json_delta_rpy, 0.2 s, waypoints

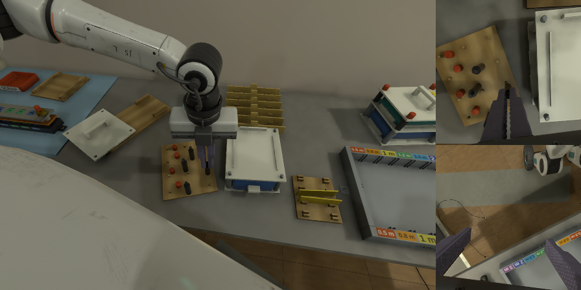R 330 -425 218, 0 0 -100, 30 95 0, 128. L 374 197 63, 0 0 -100, 47 -88 0, 6. Base. Head 29 52. Camera 136 36 495, 54 30 -78, 48 -88 0

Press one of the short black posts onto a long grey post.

{"right": {"position": {"x": -0.1, "y": -0.1, "z": 0.0}}, "left": {"position": {"x": 0.6, "y": -0.6, "z": 28.0}, "rotation": {"roll": 0.0, "pitch": -0.1, "yaw": 0.0}, "grip": 0.00}, "base": {"forward": -0.1, "left": 0.0, "turn_left": 0.0}}
